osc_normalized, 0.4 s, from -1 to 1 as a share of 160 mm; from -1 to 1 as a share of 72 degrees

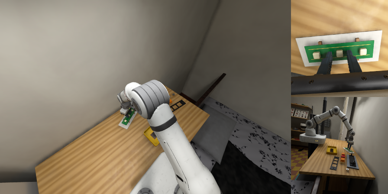R 170 592 923, 0 -2 -100, -94 -34 0, 32. Base. Head 45 50. Camera -22 205 1633, 46 45 -77, 71 -71 0

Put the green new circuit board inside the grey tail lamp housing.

[-0.001, 0.000, -0.046, 0.000, 0.000, 0.000, 0.41, 0.000, 0.000, 0.000, 0.000, 0.000]
